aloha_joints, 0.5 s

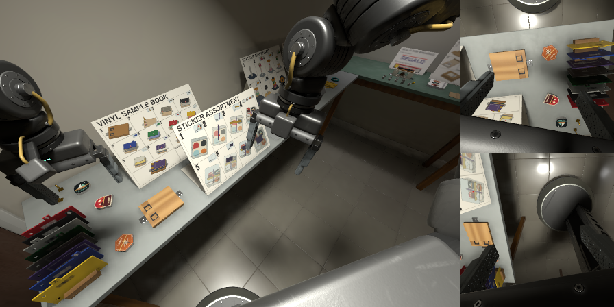R joints 134 39 -98 136 -67 37 -117, 358 -188 342, -3 15 -99, -75 -66 -8, 110. L joints 143 29 -125 128 -57 32 15, 409 213 311, 0 -1 -100, -17 98 0, 110. Torso joints 775. Base. Head -16 46. Camera 128 -21 623, 67 -19 -72, -28 -96 0
[2.498, 0.498, -2.184, 2.236, -0.991, 0.564, 0.259, 1.00, 2.339, 0.681, -1.718, 2.367, -1.175, 0.654, -2.035, 1.00, 0.775, 0.000, 0.000, 0.000, -0.280, 0.799]

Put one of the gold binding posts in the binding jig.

[2.497, 0.492, -2.181, 2.233, -0.990, 0.566, 0.262, 1.00, 2.340, 0.687, -1.717, 2.373, -1.174, 0.654, -2.034, 1.00, 0.775, 0.006, 0.000, 0.090, -0.280, 0.799]
